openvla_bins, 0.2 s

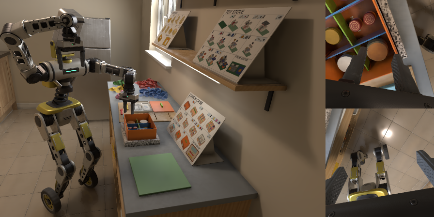R -447 -211 1105, -7 93 37, -57 27 -78, 110. L -213 19 1403, -7 93 37, -92 -20 34, 40. Base. Camera 697, 7 -93 -37

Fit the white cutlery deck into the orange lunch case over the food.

128 128 128 128 128 128 255 132 119 166 129 115 122 92 128 128 128
